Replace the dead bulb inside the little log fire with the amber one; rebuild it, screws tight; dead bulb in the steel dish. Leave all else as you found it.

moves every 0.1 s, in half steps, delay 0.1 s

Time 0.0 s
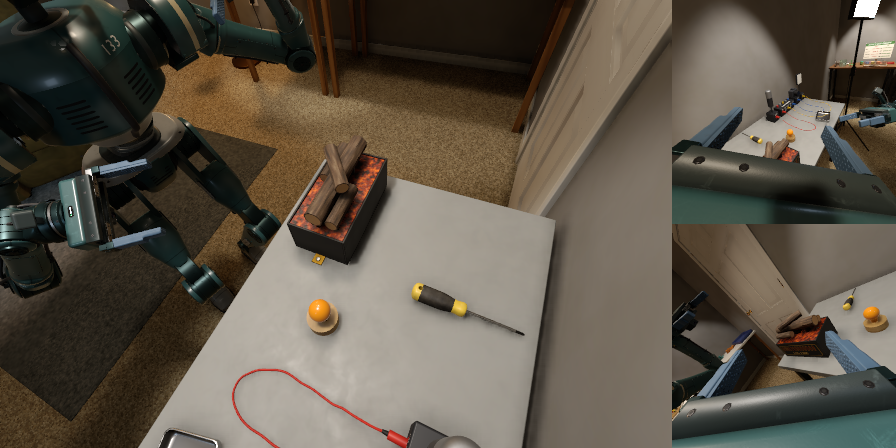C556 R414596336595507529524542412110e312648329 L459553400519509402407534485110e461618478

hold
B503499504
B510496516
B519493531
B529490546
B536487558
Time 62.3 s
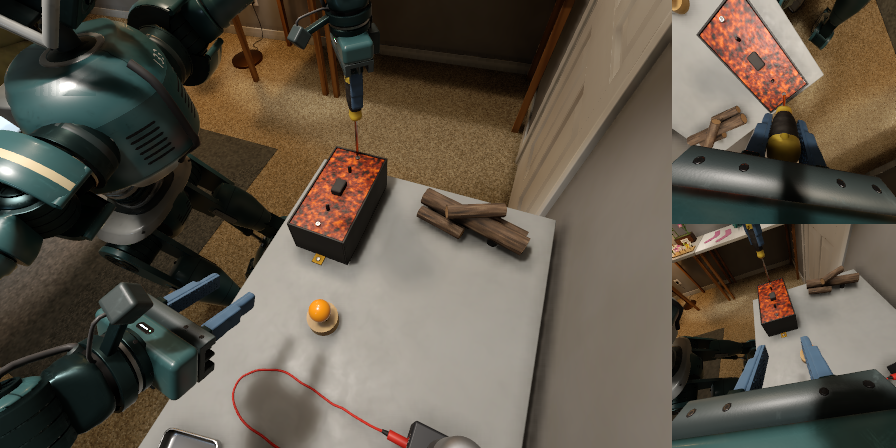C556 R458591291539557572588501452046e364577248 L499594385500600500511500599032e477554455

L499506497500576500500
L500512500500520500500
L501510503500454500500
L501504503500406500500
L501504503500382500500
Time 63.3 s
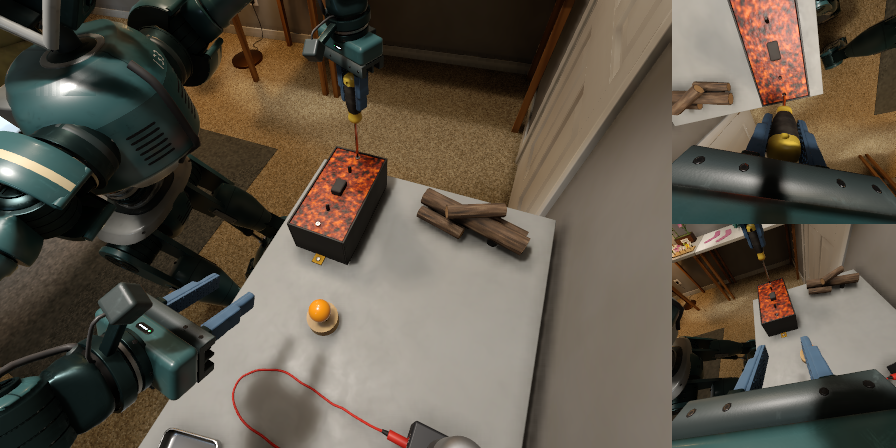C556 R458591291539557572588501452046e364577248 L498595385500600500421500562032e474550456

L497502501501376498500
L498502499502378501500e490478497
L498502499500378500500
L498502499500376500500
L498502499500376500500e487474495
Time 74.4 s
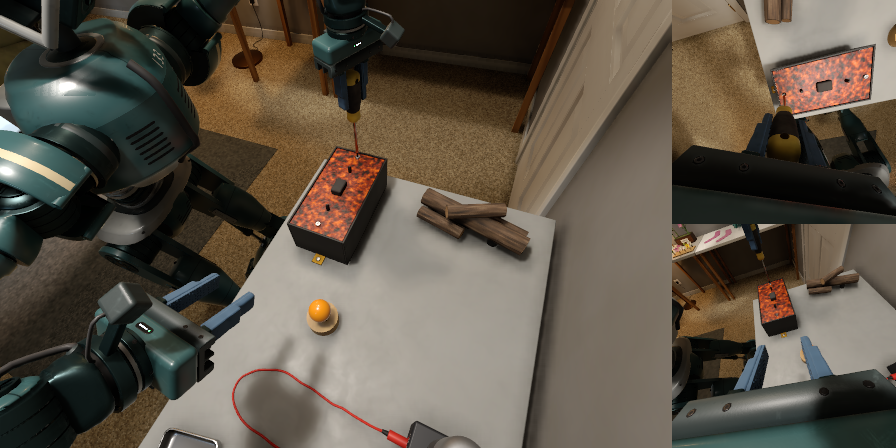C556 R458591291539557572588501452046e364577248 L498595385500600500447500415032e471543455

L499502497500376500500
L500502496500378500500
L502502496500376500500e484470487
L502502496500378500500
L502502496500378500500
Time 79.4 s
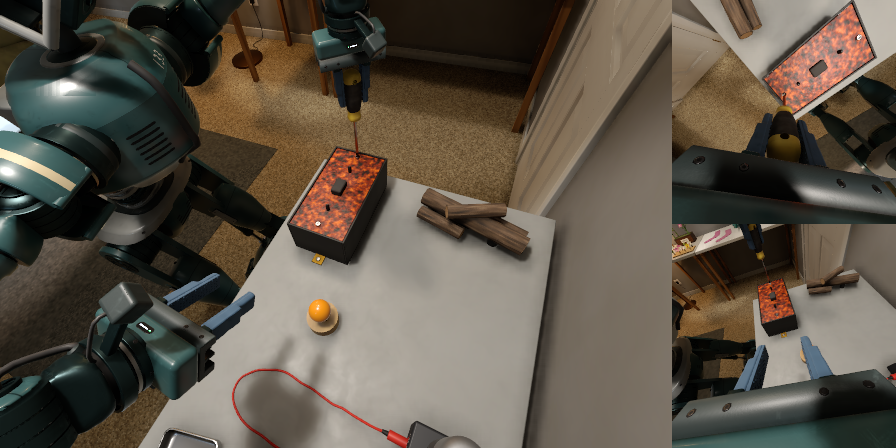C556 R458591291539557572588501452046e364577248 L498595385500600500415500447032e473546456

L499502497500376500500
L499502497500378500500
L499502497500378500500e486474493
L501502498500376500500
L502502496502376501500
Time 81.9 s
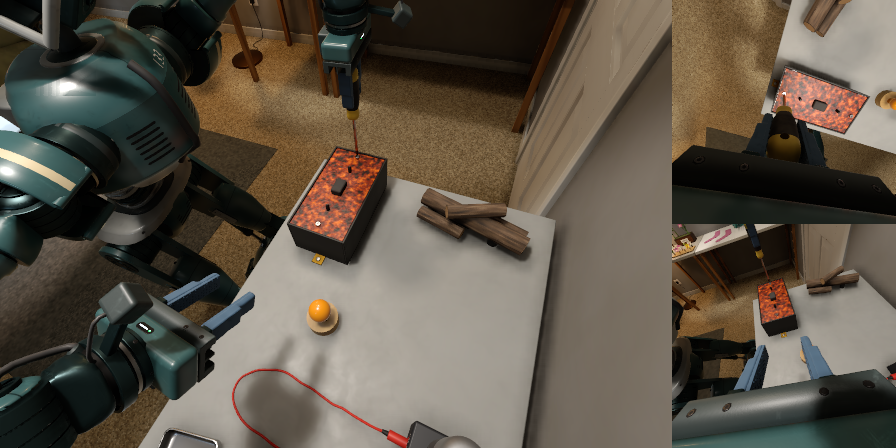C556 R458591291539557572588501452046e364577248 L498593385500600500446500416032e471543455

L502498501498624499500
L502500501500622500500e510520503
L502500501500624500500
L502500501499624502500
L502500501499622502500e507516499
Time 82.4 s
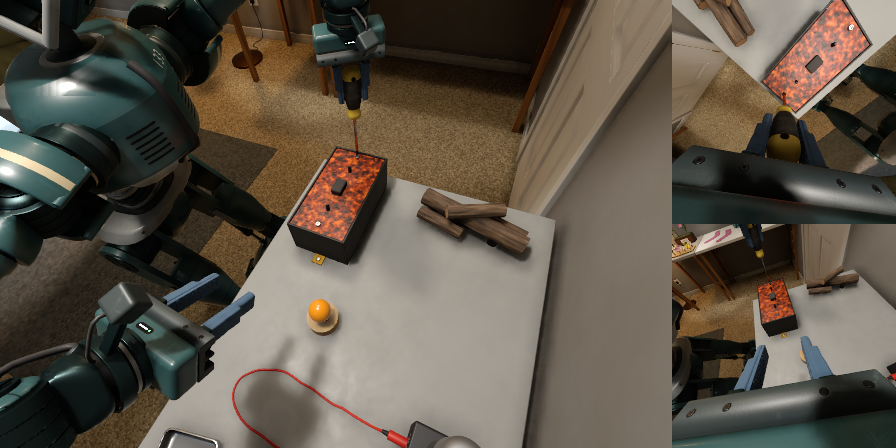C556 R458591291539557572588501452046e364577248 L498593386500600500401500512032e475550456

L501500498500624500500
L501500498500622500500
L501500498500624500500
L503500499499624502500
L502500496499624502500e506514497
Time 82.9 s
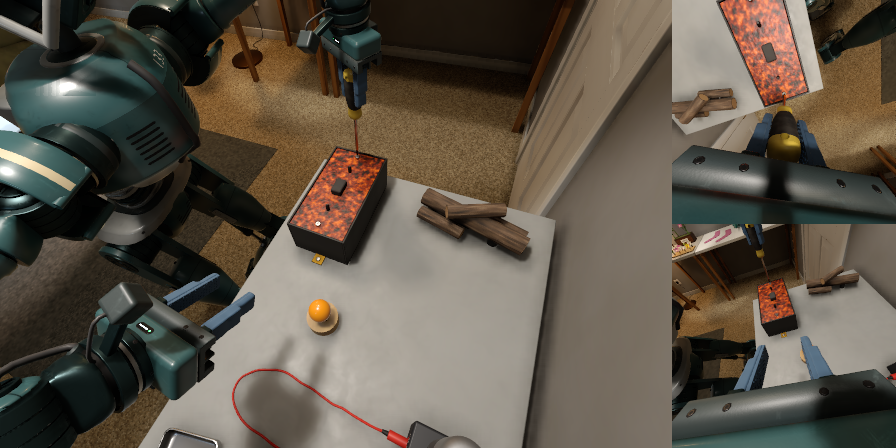C556 R458591291539557572588501452046e364577248 L499593385500600500478500598032e477555455

L499500497500624500500
L499500497500614500500
L500508500500572500500
L500512500500522500500
L500510500500460500500
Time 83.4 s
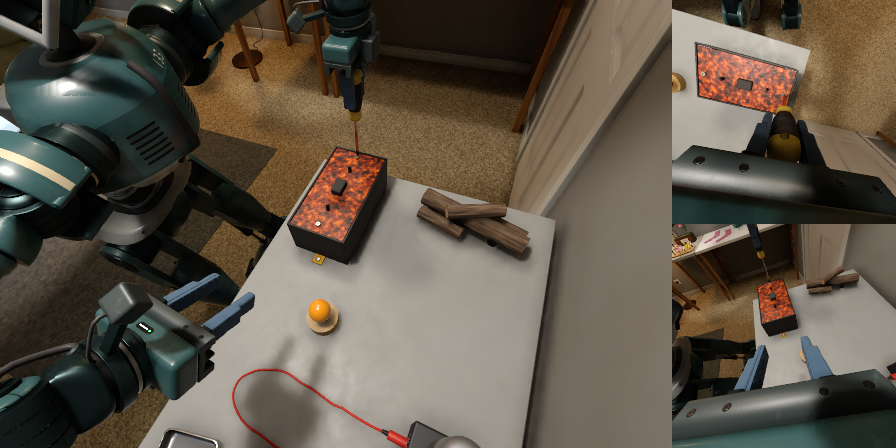C556 R458591291539557572588501452046e364577248 L499595385500600500541500591032e478558455

L501504503500416500500e494484503
L501502503500394500500
L499502502500388500500
L499502502502390501500
L497502501502390501500
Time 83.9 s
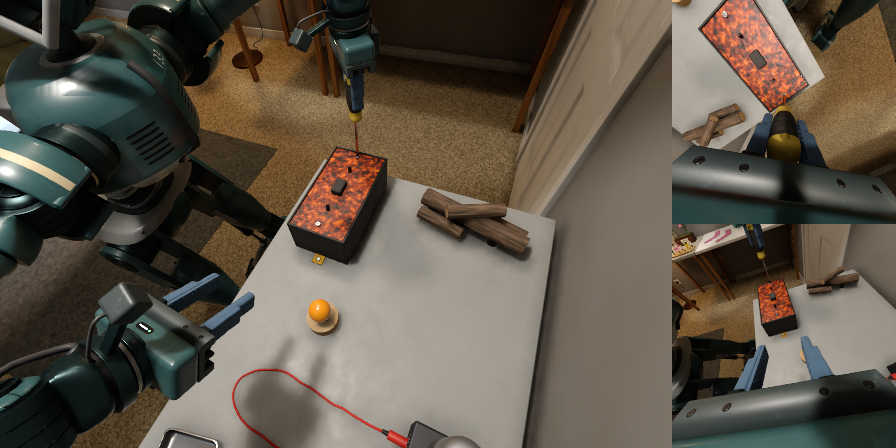C556 R458591291539557572588501452046e364577248 L499595385500600500455500589032e477555456

L497502501500390500500
L497502501501390498500e492480503
L497502501500390500500
L498502499500390500500
L498502499500390500500e491480500
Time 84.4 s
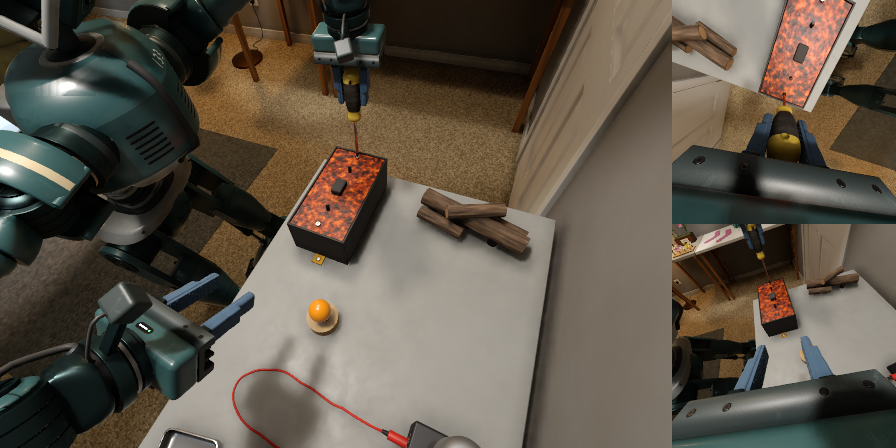C556 R458591291539557572588501452046e364577248 L498595386500600500400500501032e475550456

L498502499500388500500
L498502499500388500500
L498502499500390500500
L499502497500390500500e488478496
L501502498500398500500
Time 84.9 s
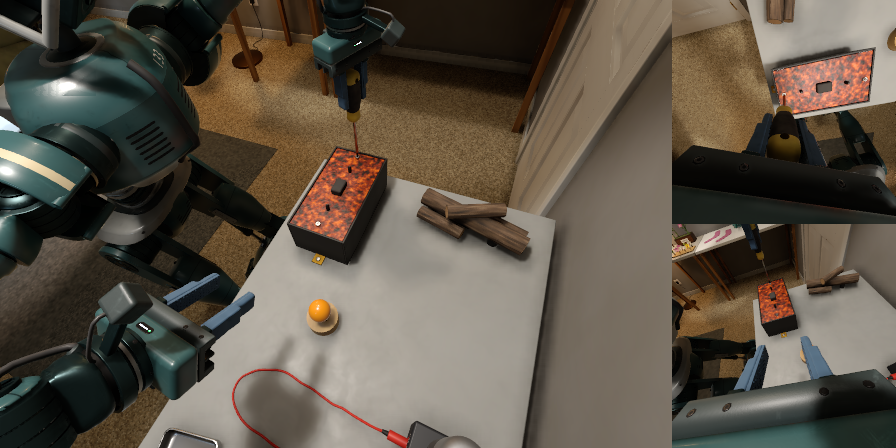C556 R458591291539557572588501452046e364577248 L498595385500600500438500422032e472545456

L501502498500434500500
L500502500500474500500
hold
hold
L500500500500494500500
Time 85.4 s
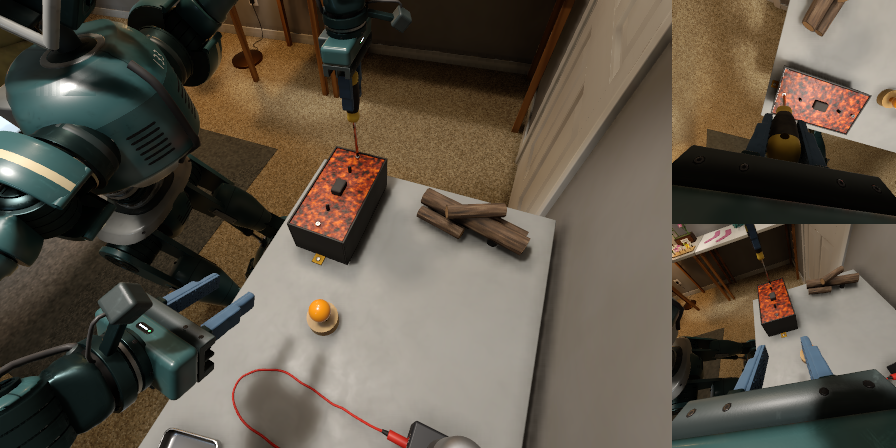C556 R458591291539557572588501452046e364578248 L497595385500600500465500407032e471543455

L500498500500486500500
L500494500500482500500
R503502506 L501488498500484500500
R516510542498498499500 L501478498500490500500
R531520579498496499500 L504472505500498500500
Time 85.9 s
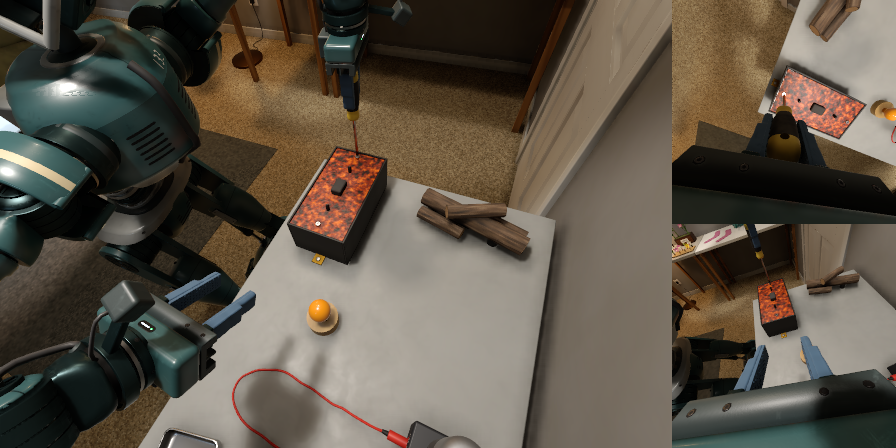C556 R460592297539558572588500453046e366578248 L498592385500600500477500403032e471542455

R539526599497496501500 L524470524500506500500
R541524600e574520491 L546470546500514500500
R541524600500498500500e582516498 L566478568500518500500
R540524602500496500500 L577488583500518500500
R540526602497496501500 L576498580500518500500
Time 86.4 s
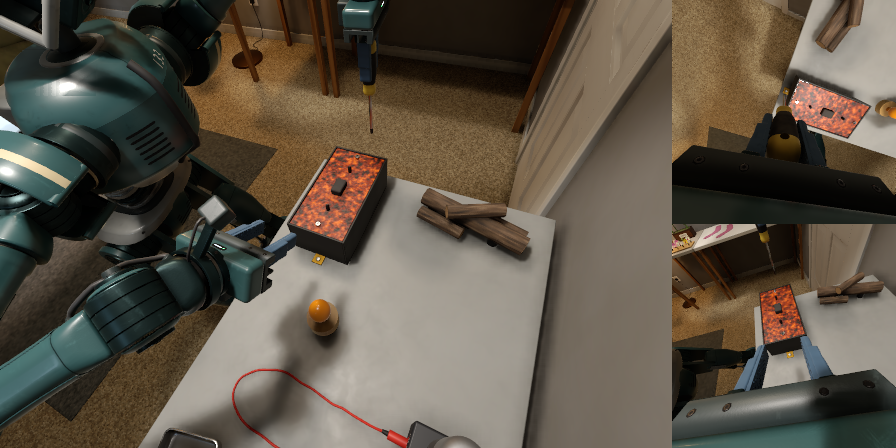C556 R470598320536559572589500455046e386584247 L510586398500600500466500406032e470544460

R540526602 L564502567500516500500
R541526600498498499500 L536504539501510498500
R539526599498496499500 L511502513
R538530592
R535538585500498500500 L499498497500500500500
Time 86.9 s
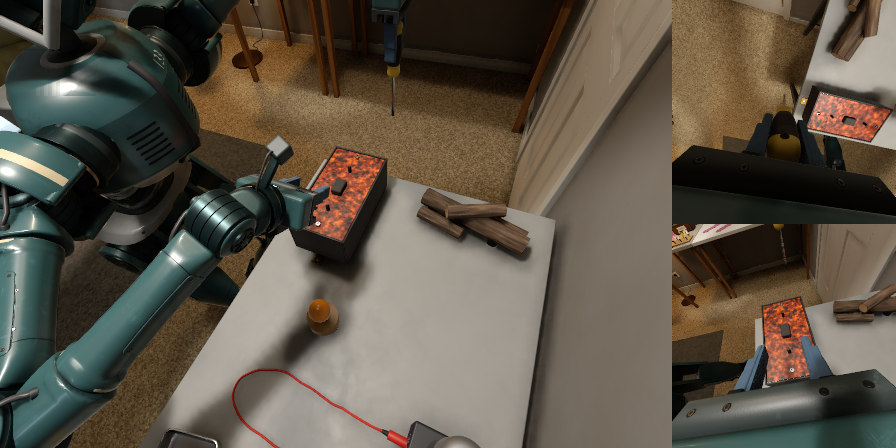C556 R481605347534560572591500458046e412589254 L519587407500600500458500409032e470546463

R529554567
R520560544 L500500500
R510542519
hold
hold
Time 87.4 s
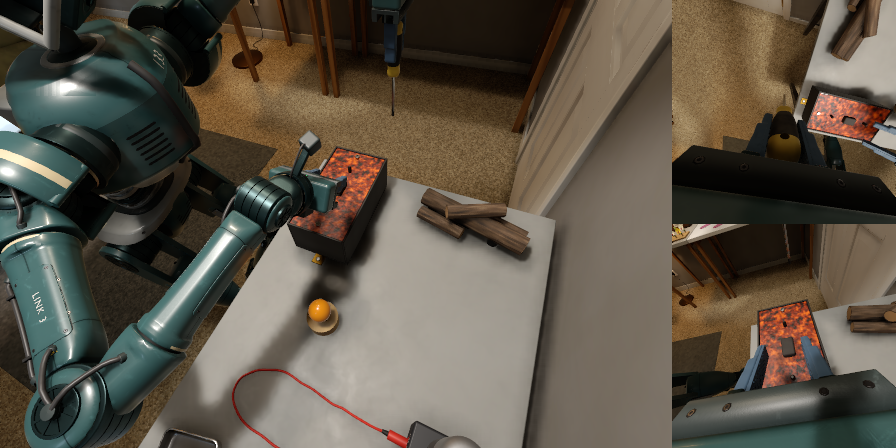C556 R485616358533560573591500458046e421594259 L519587407500600500458500409032e470546463

R498500499
hold
R500500500
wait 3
R506522510
R511542522e516510513
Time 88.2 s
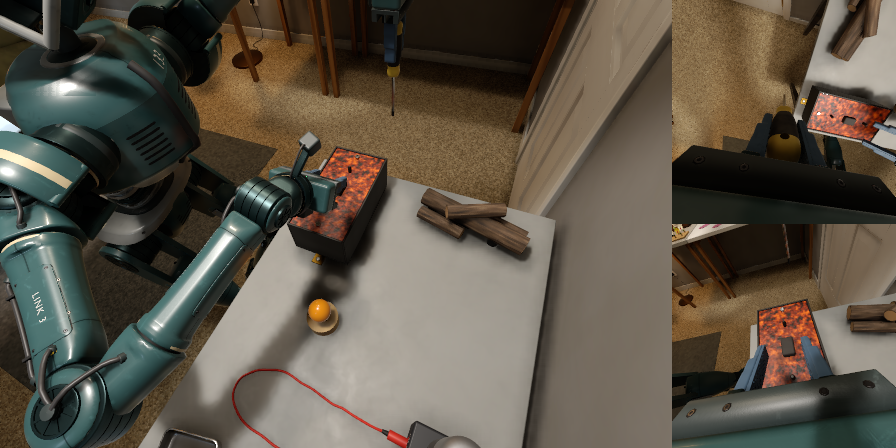C556 R485617358534560573591500458046e421595260 L519587407500600500458500409032e470546463

R513550527499502502500e522512518
R512544524e519518519
R510538521
R509528514
R504514509
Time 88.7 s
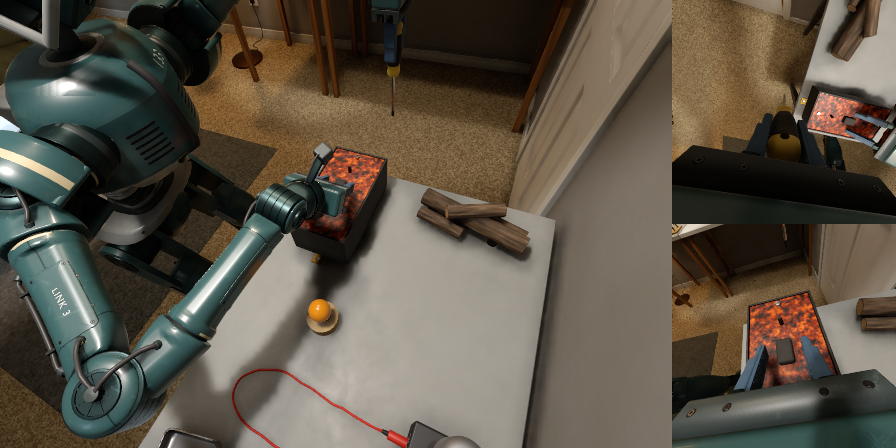C556 R489629364534560572590501457046e426599264 L519587407500600500458500409032e471546463

hold
hold
R498500499500500500460
R500500500500500500460
R500500500500500500460
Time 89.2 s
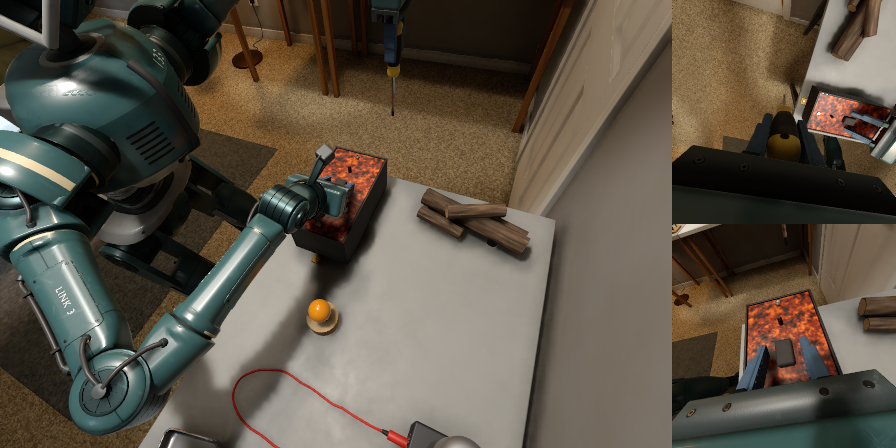C556 R489629364534560572590500457029e426600264 L519587407500600500458500409032e471546463

R500500500500500500466
hold
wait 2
R500496500
R500492500
R500484500
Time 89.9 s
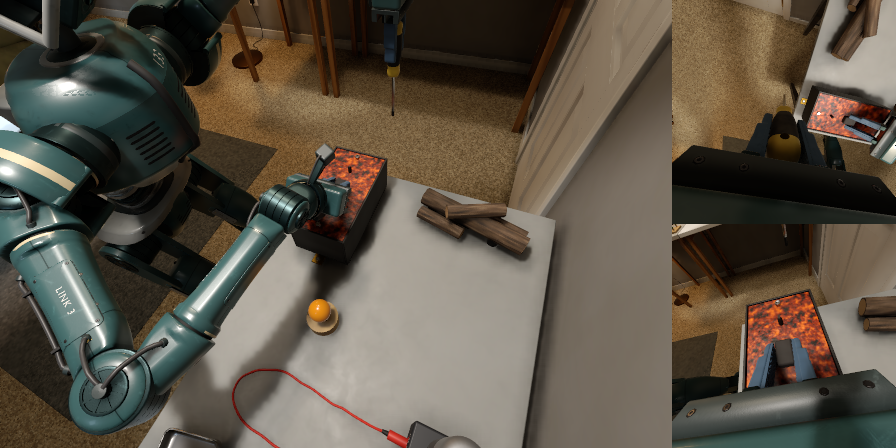C556 R489628364534561572590501457023e426599264 L519587407500600500458500409032e471546463

R500482500
hold
R500494500
hold
hold
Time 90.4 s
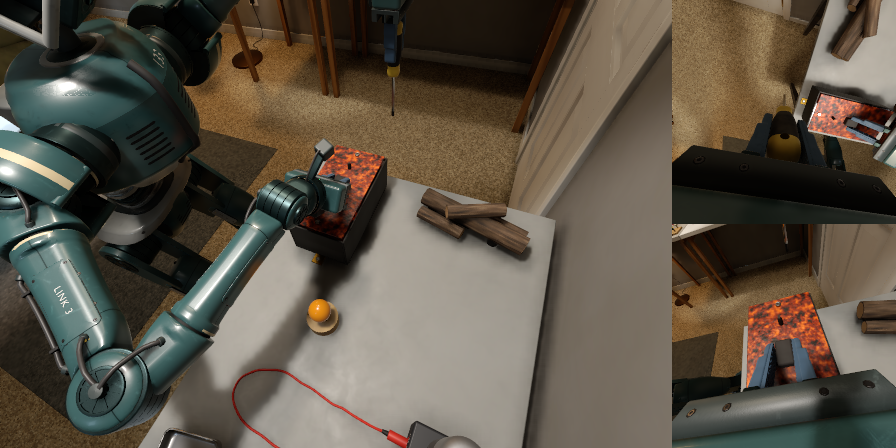C556 R489626364534560572590501457023e426598264 L519587407500600500458500409032e471546463

hold
R509468487500502500500
R521440468500504500500
R543448434500508500500
R561480408500512500500
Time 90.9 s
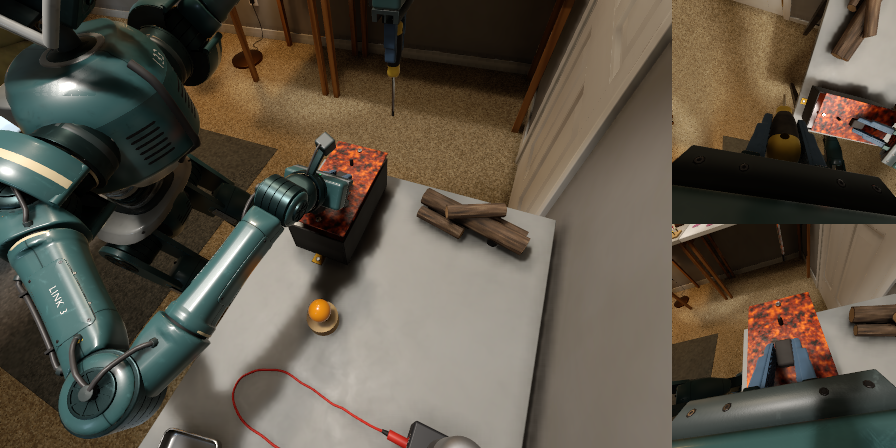C556 R492618360535561571590500456023e425594262 L519587407500600500458500409032e471546463

R570498390500514500500
R571500388500514500500
R570500390498514499500
R570502392498514499500
R570510392500516500500
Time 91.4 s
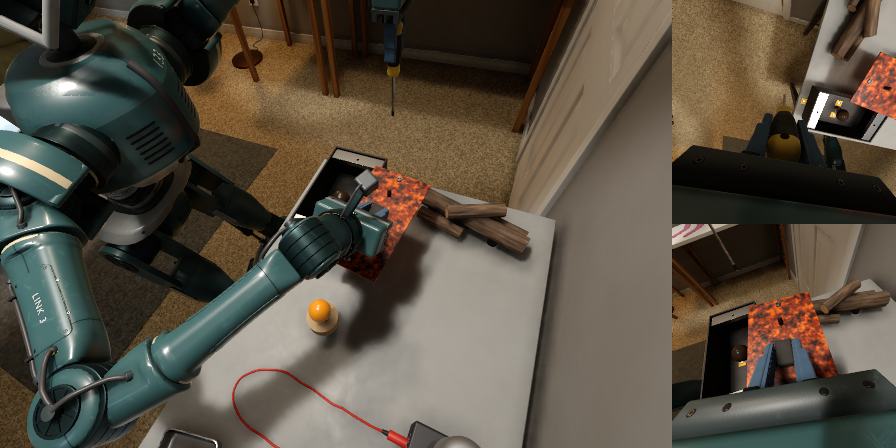C556 R512617329544561566583500444023e421595259 L519587407500600500458500409032e471546463

R568522395501514498500
R559548407501512498500
R549574424500510500500
R535594446498508499500
R522600466
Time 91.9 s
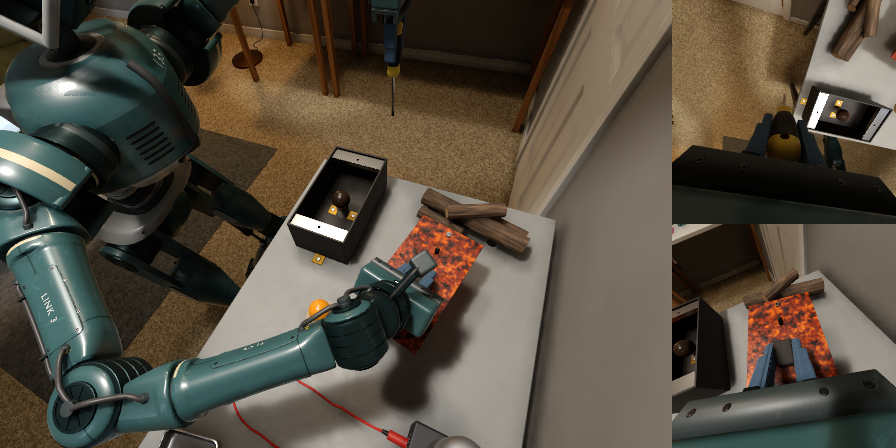C556 R525629307550560562577501437023e424601263 L519587407500600500458500409032e471546463

R511590483500502500500
R504574493
R501540498
R500514500
hold
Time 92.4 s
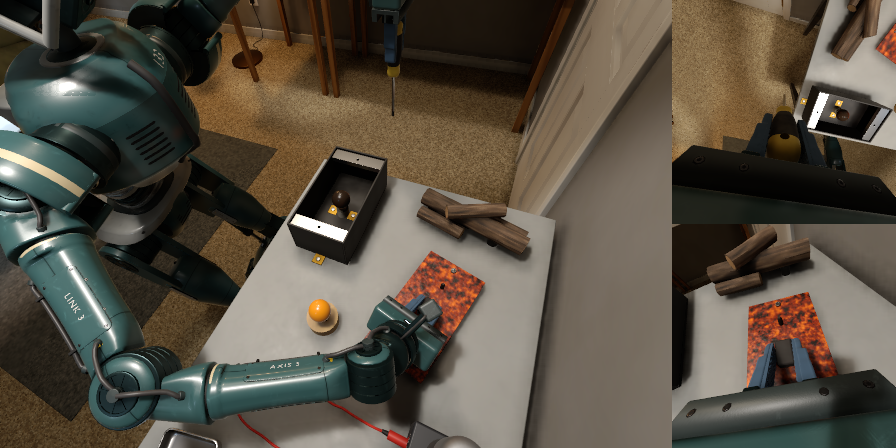C556 R528648304551560561576501436023e425608267 L519587407500600500458500409032e471546463

hold
hold
hold
R500502500
R500506500
R500510500
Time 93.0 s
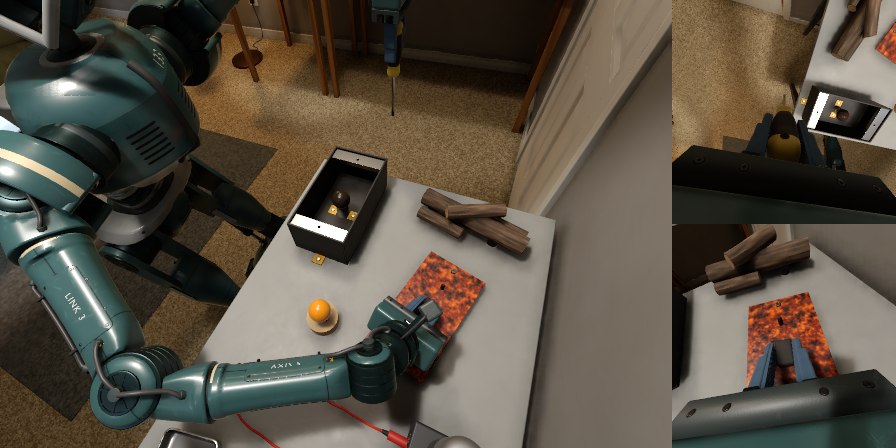C556 R528649304551560561577500436023e425608267 L519587407500600500458500409032e471546463

R500510500
R500510500
R498512499
R498512499
R500500500
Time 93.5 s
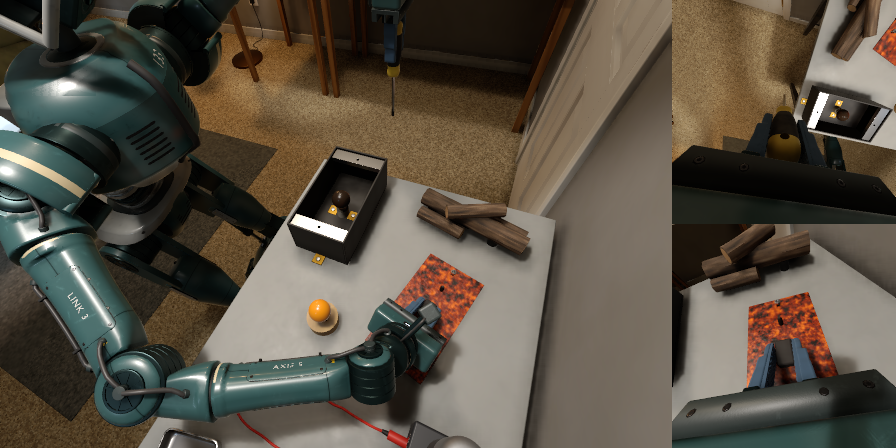C556 R528650304551560561576501436023e425609267 L519587407500600500458500409032e471546463

hold
hold
hold
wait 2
R500500500500500500523
hold
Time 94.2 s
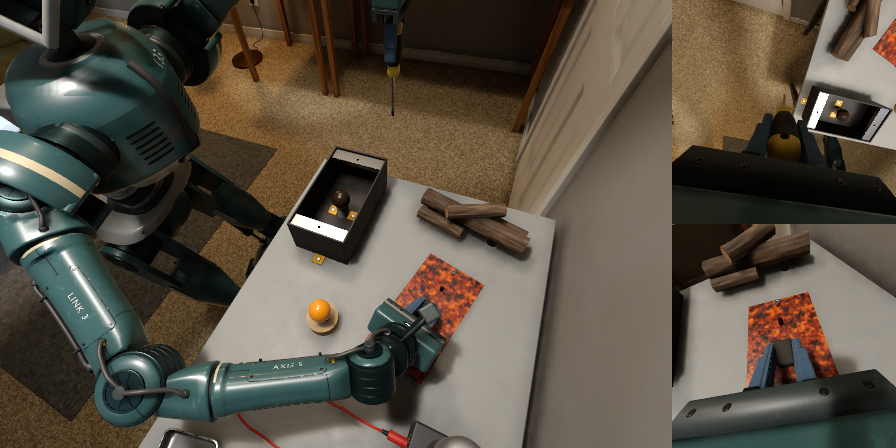C556 R528650304551560561577501436023e425609267 L519587407500600500458500409032e471546463

hold
hold
hold
hold
R498498499
R494470495
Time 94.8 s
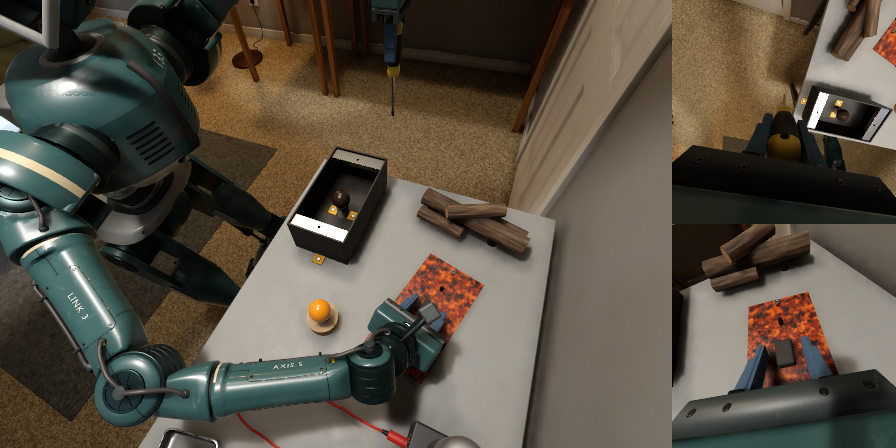C556 R528650304551560561577501436046e425609267 L519587407500600500458500409032e471546463

R489434490
R485404499
R481394515499502502500
R475398539502512514500
R467412559507526531504
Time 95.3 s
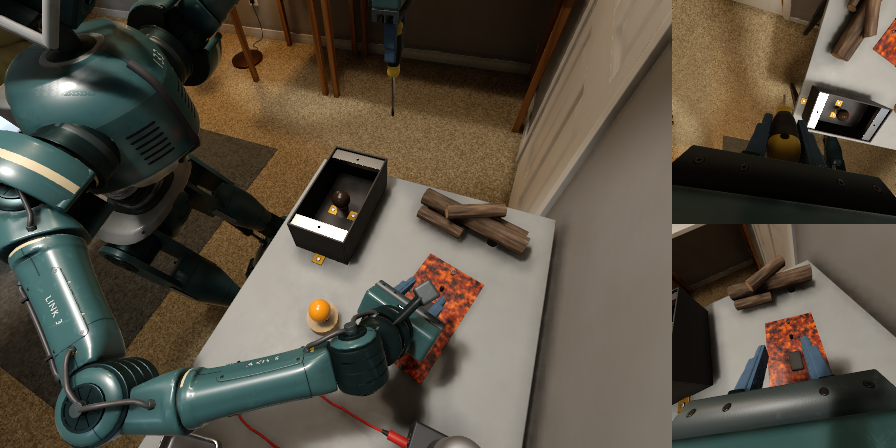C556 R522625308551563559572506431046e421598261 L519587407500600500458500409032e471546463

R462440568511542544500
R462474568513550554500
R462494568516558560500
R461502570516564565500
R459506571513570565505
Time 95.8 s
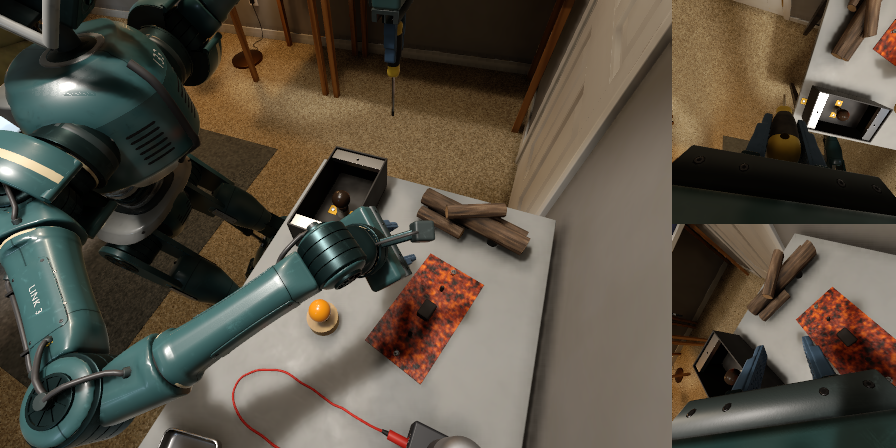C556 R513620325541579546527538411050e426587262 L519587407500600500458500409032e471546463

R456508572510576564500
R456506567505580559500
R456504567501586555500
R453502568498590551500e552458556
R452500570496594547500e551460562
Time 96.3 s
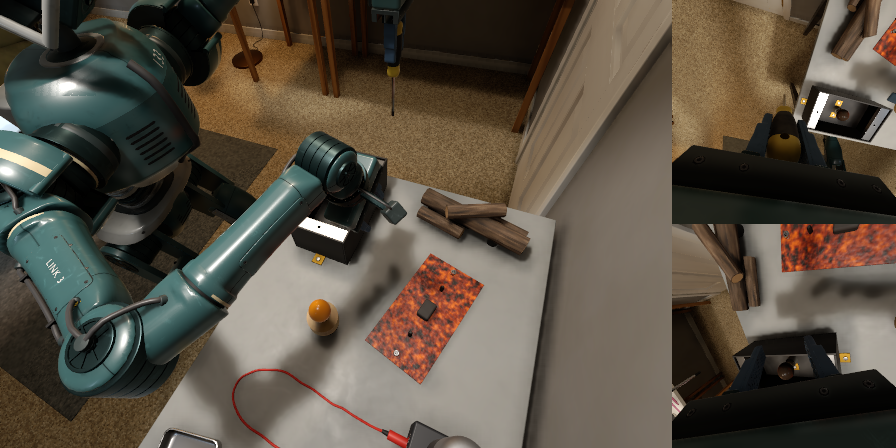C556 R501621343522594526442534426055e439578273 L519587407500600500458500409032e471546463

R451496569490598545503
R451496569484600539500
R451500569481602533500
R461516554484580523500
R476540533489550512500
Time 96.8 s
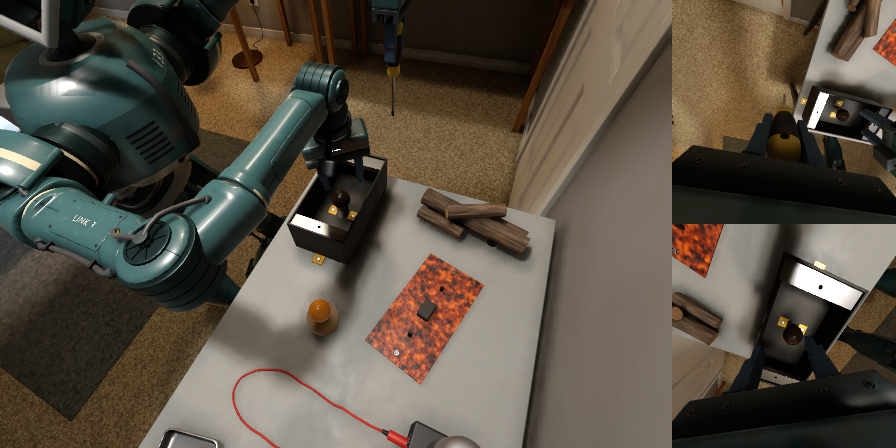C556 R489622361502600502400502497055e451570294 L519587407500600500458500409032e471546463

R488540514496524507500
hold
hold
hold
hold
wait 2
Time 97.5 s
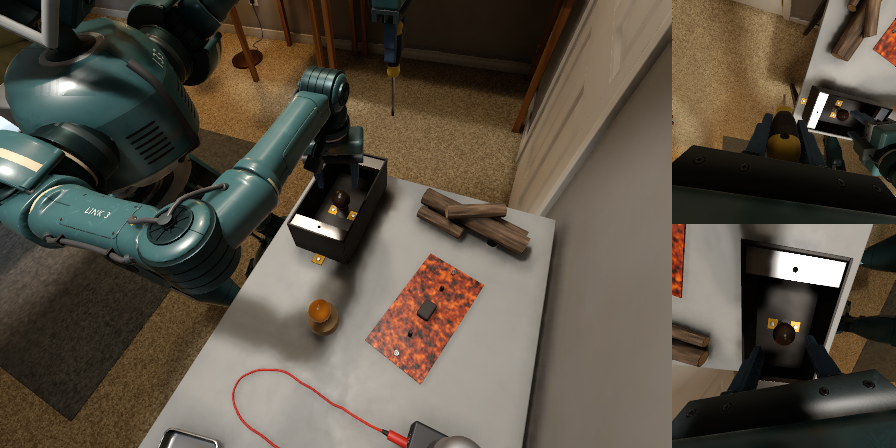C556 R488627362499600501400499507058e453573296 L519587407500600500458500409032e471546463

R501532503
R499564506
R499578506
R501570503
R500550500
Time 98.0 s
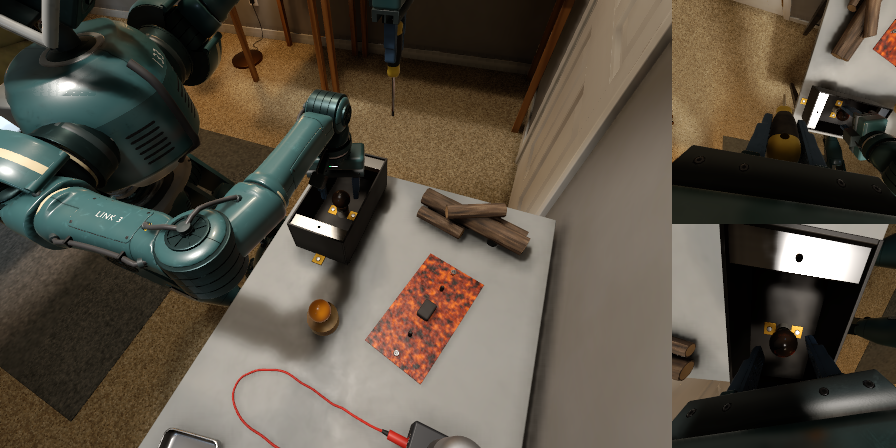C556 R488641363499600501400499507058e453580297 L519587407500600500458500409032e471546463

R500528500
R500512500
R500504500498500499479
hold
hold
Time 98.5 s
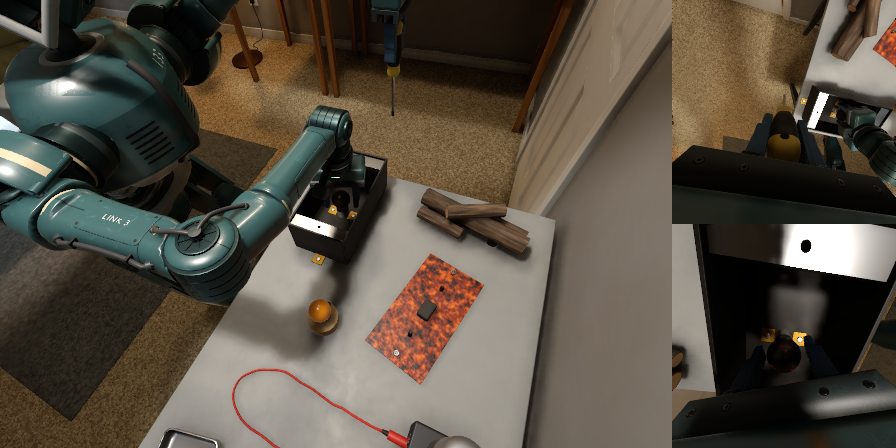C556 R488645363499600500400499507045e453582297 L519587407500600500458500409032e471546463

hold
R500498500500492500500
R500498500500452500500
R500498500500410500500
R500498500502386501500
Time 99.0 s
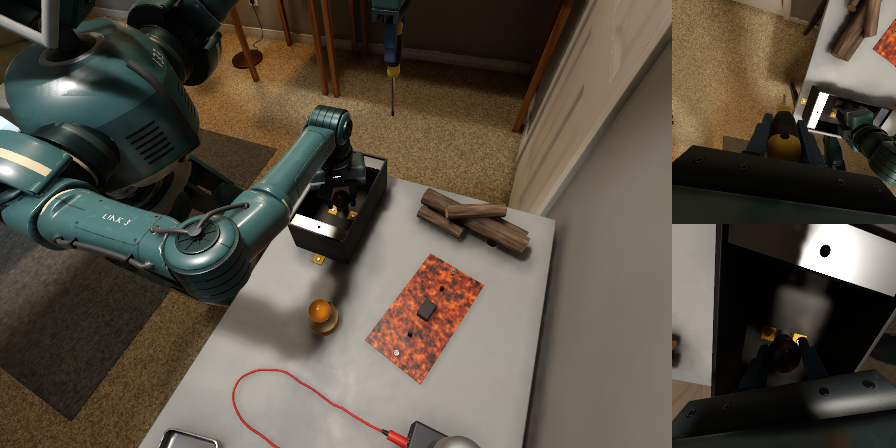C556 R488645363500600500403500475039e453582297 L519587407500600500458500409032e471546463

R500498500502382501500
R500498500500380500500
R500498500500382500500
R500498500500380500500
R502498501500382500500
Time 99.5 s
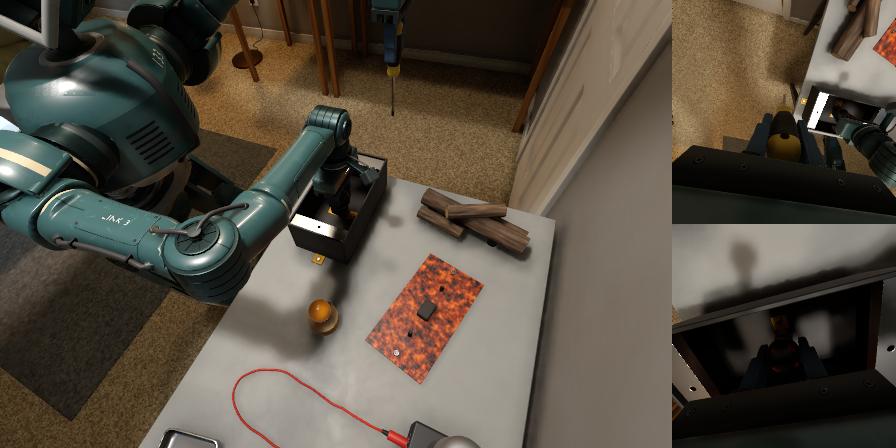C556 R487645363500600500476500403039e453582297 L519587407500600500458500409032e471546463

R502498501499380502500
R502498501499380502500
R502498501500380500500
R501498503502382501500
R501498503502384501500
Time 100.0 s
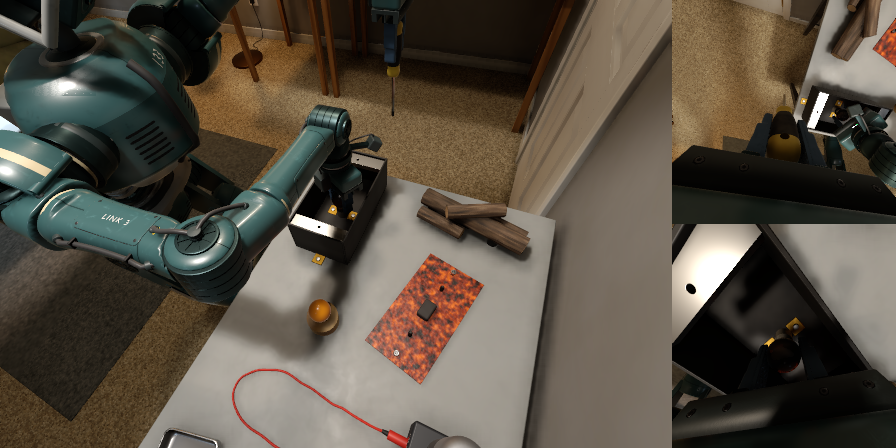C556 R488645363500600499574500433039e453582297 L519587407500600500458500409032e471546463

R501498503500382500500
R501498503500382500500
R501498503502380501500
R501498503502382501500
R498498504501382503500
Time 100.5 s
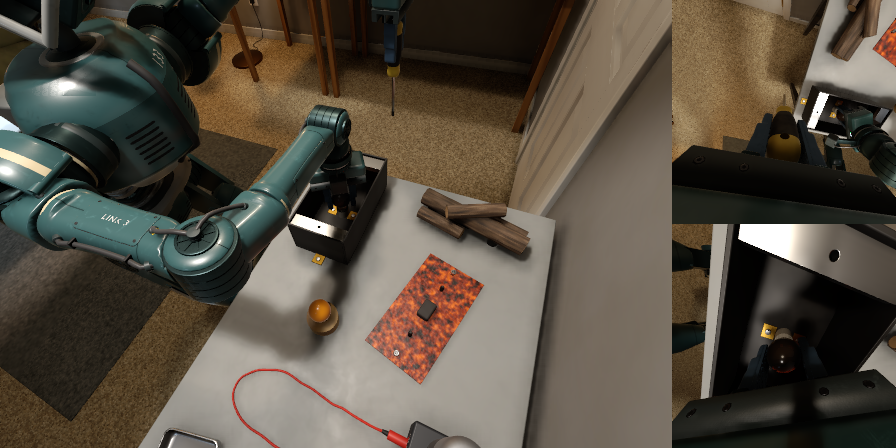C556 R488644363501600500590499543039e453582297 L519587407500600500458500409032e471546463

R498498504499382502500
R498498504499382502500
R498498504501380503500e503490504
R498498504501382503500
R499498502499382502500
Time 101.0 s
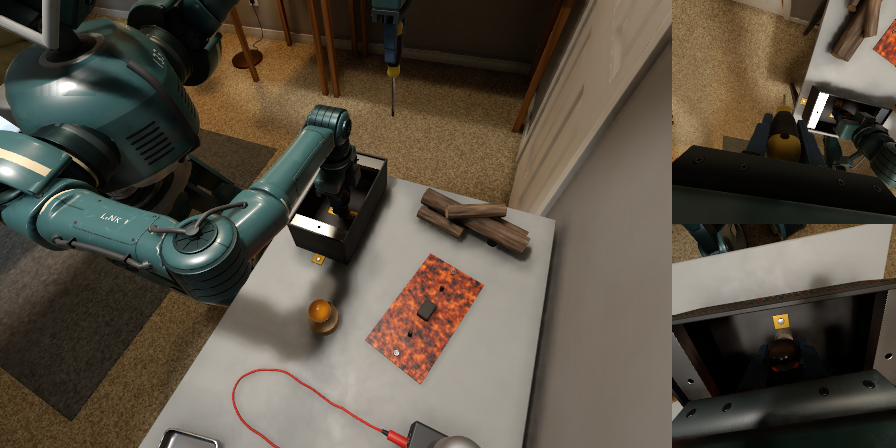C556 R488644363500600500516500599039e453580297 L519587407500600500458500409032e471546463

R499498502500380500500
R499498502500382500500
R499498502499388502500
R497498501499428502500
hold
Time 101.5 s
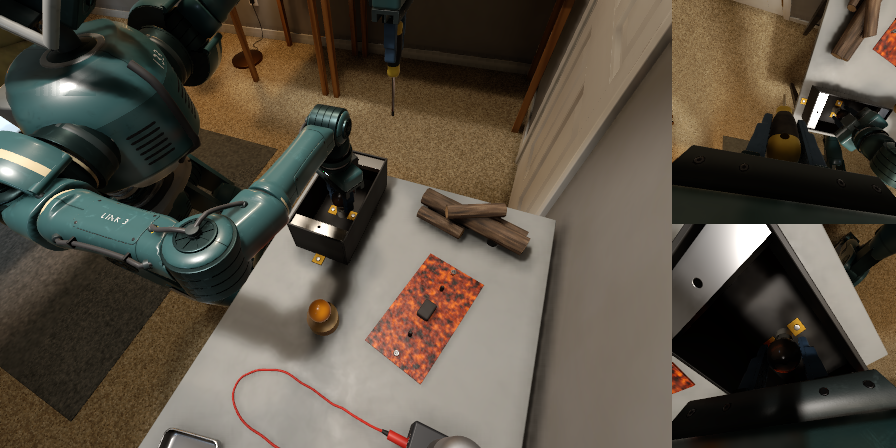C556 R488644363500600500430500571039e453581297 L519587407500600500458500409032e470546463

R499498502500496500500
hold
hold
R499498502500500500511
hold
hold
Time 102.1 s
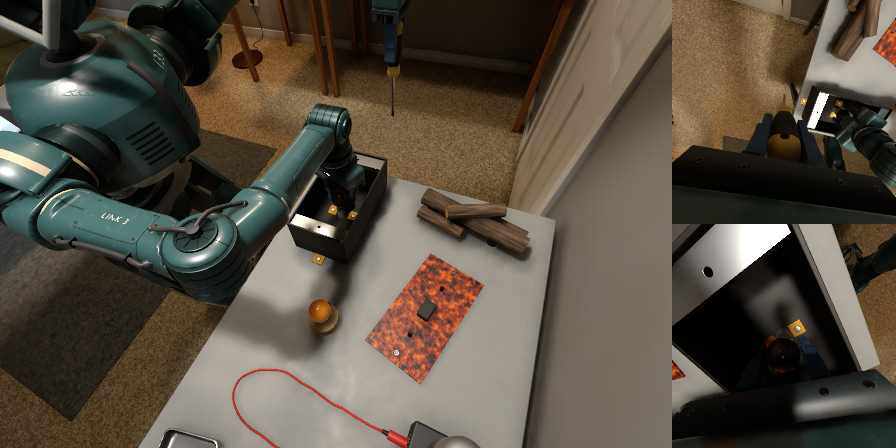C556 R488644364500600500428500570050e454580297 L519587407500600500458500409032e470546463

hold
R499502497500508500500
R501502498500548500500
R500500500500592500500
R500500500500612500500
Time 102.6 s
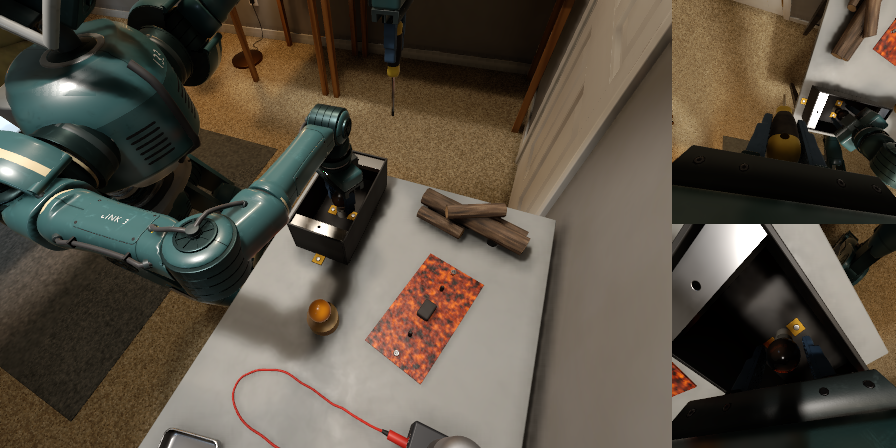C556 R488644363500600500456500590050e453581297 L519587407500600500458500409032e470546463

R500500500501616498500
R500500500501618498500
R500500500500618500500
R500500500500618500500
R500500500500618500500
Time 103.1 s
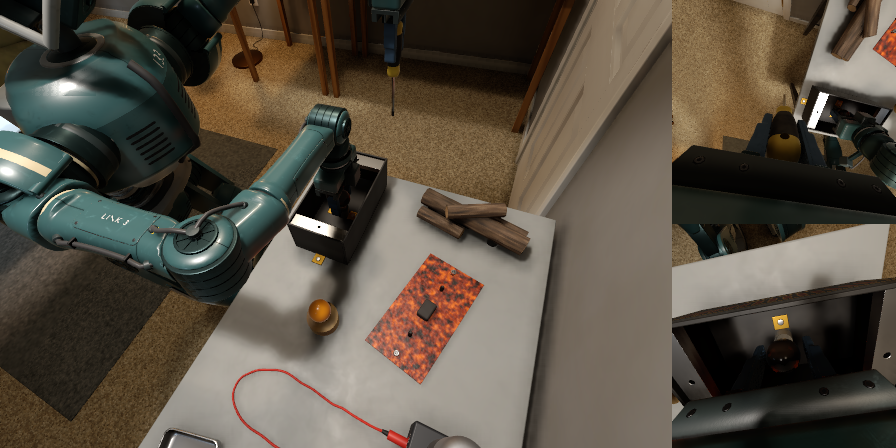C556 R488644364500600500565500576050e453581297 L519587407500600500458500409032e470546463

R500500500500618500500
R501500498498618499500e500492500
R500500500498618499500
R500498500499618497500
R498500499501620498500
